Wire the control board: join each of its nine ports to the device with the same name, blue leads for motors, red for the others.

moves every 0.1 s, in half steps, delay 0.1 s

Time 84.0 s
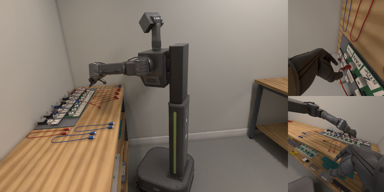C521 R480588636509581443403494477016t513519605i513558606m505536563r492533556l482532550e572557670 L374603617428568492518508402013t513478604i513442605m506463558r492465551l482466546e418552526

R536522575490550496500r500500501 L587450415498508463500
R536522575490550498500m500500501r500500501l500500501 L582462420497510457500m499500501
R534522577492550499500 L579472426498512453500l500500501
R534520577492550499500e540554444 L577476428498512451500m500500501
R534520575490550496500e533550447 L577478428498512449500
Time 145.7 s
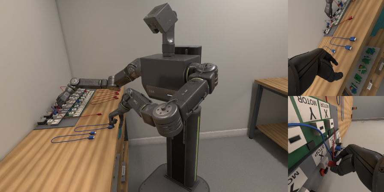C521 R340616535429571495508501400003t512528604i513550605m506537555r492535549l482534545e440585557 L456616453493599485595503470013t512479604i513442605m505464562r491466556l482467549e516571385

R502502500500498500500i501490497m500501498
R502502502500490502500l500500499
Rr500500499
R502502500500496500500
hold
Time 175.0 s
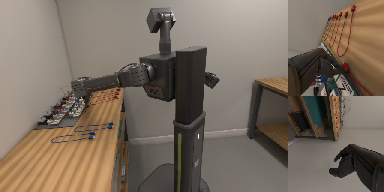C521 R556596644499570572400496503014t513521604i513557605m505537562r492534555l482533550e619592558 L380622558469595504488500401000t511467604i515459605m506463560r492466553l482467548e414563466

L500514498
L500514498500502500500
L500514498
L500498498500500500500t501494498i501501499
Lt502493497i501503498m500500499
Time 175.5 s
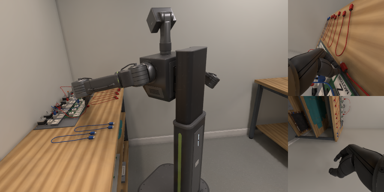C521 R557596644499570572400495503014t513521604i513557605m505537562r492534555l482533550e619592558 L380624558469595504487500401000t510467604i515459605m506463560r492466553l482467548e415564467

Li501503498r500500499l500500499
Lt501493497i500503498m500500498r500499498
Lt502491496i501504497m500500498r500500498l500500498
Lt502490496i501505497m500500497r500500498
Lt501497499i500499499r500500498l500500498
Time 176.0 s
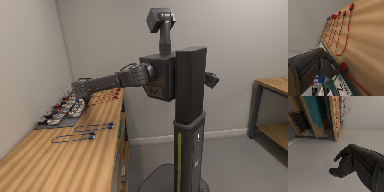C521 R556596644499570572400496503014t513521604i513557605m505537562r492534555l482533550e619592558 L380624558469595504488500401000t511465603i517459605m506463557r492466551l482467546e414564466

L501498496t501500500i499499500m500500499l500500499
L501496494500502500500t500504501i498496501m500500502r500500502l500500501
Lt500508501i499493501m500500505r500500503
Lt500509501i499491501m500500506l500500504
L502496498502502498500t500505501i499494501r500500502
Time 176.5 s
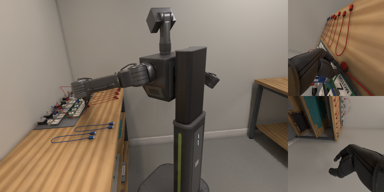C521 R556596644499570572400496503014t513521604i513557605m505537562r492534555l482533550e619592558 L380623557469595504487500401000t511470604i516452606m506463559r492466552l482467546e414564466

L502498498i499498500l500500503
Lt501499500i499501500r500500502
L500500498500500500500i499502500
Li499501500r500500502
Lt501499500i499501499
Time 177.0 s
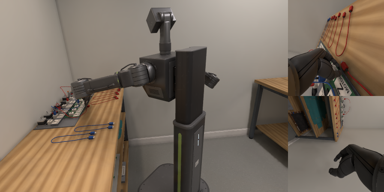C521 R556596644499570572400496503014t513521604i513557605m505537562r492534555l482533550e619592558 L380623557470595505486500401003t512472604i514450606m506463562r492466555l482467550e414564466

Lt500499500
Li499501500
Lt500499500
Lt501498501
hold
Lt500499500
L501498496
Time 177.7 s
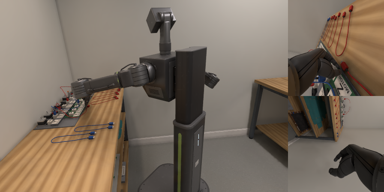C521 R556596644499570572400496503014t513521604i513557605m505537562r492534555l482533550e619592558 L380623558470595504486500401000t513470605i513451606m506463562r492466556l482467550e414564466

hold
hold
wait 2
L500502498
L500508498
L500512498
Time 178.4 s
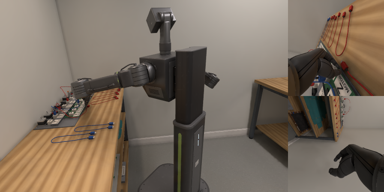C521 R556596644499570572400496503014t513521604i513557605m505537562r492534555l482533550e619592558 L380624557470595504486500401000t512470604i513451606m506463562r492466556l482467550e414564465

L500514498500500502500
L500498498500500500500
hold
Lt502501501
hold
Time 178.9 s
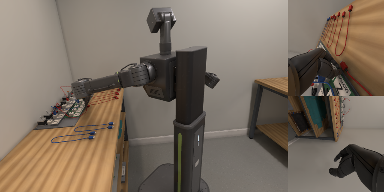C521 R556596644499570572400496503014t513521604i513557605m505537562r492534555l482533550e619592558 L380624557470595504486500401000t512470604i513451606m506463562r492466556l482467550e415564466

hold
hold
L503498494500486500500
L504498490500472502500
L504500487500458502500t500501500
L504500487500456502500
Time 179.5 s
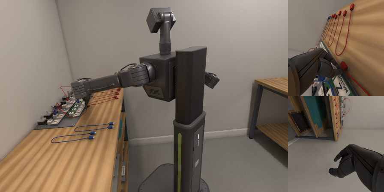C521 R556596644499570572400496503014t513521604i513557605m505537562r492534555l482533550e619592558 L380624557469595502492500400000t513470605i513451606m506463562r492466556l482467550e414564465

L504498490500468500500
L503498494500482500500
Lt500499500
hold
L500500498
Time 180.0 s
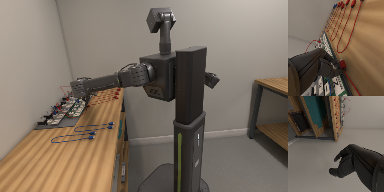C521 R556596644499570572400496503014t513521604i513557605m505537562r492534555l482533550e619592558 L381624555469595496512500401001t513470605i513451606m506463562r492466556l482467550e414563464

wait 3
L500500498
hold
L500502498
hold
L503502496
L505500497
